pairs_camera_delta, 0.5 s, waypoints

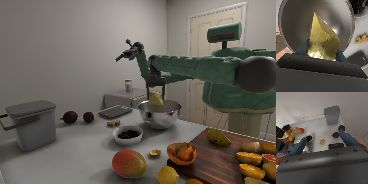R -102 -231 1076, -50 58 -64, -81 -6 58, 110. L 105 36 901, 3 99 12, -99 1 17, 75. Camera 1283, -5 -98 -20

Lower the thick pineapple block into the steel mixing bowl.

R: position x=+0 y=+0 z=-1 rotation rx=+0.0 ry=+0.0 rz=+0.1 | L: position x=+7 y=+76 z=+13 rotation rx=-0.3 ry=+0.0 rz=+0.1 grip=-2
